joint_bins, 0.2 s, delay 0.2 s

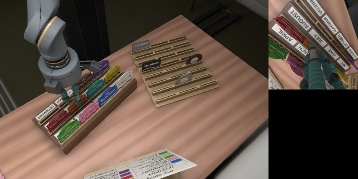R joints 14 32 54 92 -10 40 23, 500 -331 108, 0 1 -100, -98 -18 0, 26. Torso joints 858. Base. Camera 922 -416 764, -43 33 -84, 61 79 0

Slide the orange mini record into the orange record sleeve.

129 126 115 130 124 141 125 52 128 128 128 128
